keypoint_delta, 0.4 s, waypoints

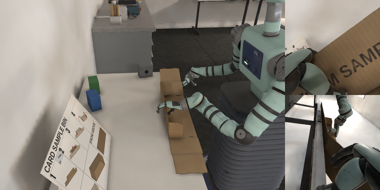R 239 783 1344, -85 46 -27, 1 -50 -87, 51, tips 13 8 104, 18 71 106, 4 71 105. L 105 736 989, -53 83 16, 85 51 12, 42, tips 13 -12 104, 17 -67 105, 4 -66 104. Base. Camera 1511, 0 53 85, 100 1 0

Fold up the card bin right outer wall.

R493451497500502503500496496m499500500 L499507499487492498512506502t500495501i500501501m499500501 B500500500
